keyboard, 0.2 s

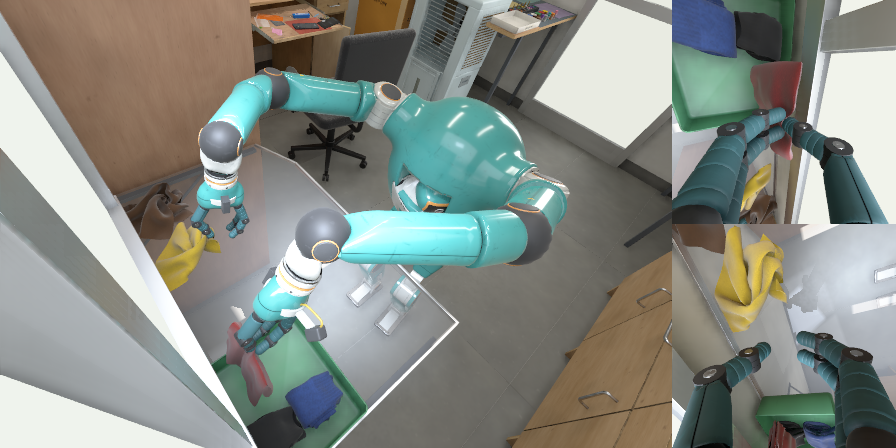R -188 606 437, -13 99 -10, 89 16 42, 28, tips 0 -23 145, 12 22 146, -12 22 147. L -67 535 170, -39 87 -32, -67 -50 -55, 0, tips 0 7 146, 12 -6 147, -12 -6 147. Base. Camera 1574, 9 78 62, 99 -12 0

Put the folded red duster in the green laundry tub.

L> a8 f4 s14 k1 j1
